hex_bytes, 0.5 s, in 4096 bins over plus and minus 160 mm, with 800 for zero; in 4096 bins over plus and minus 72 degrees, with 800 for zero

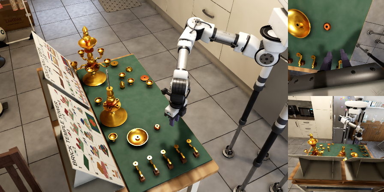R 132 935 765, -1 100 1, 65 0 76, 27. Base. Camera 1058, -1 71 71, 100 1 0

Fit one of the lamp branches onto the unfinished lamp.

3B279A9518336A89BCC16800800800
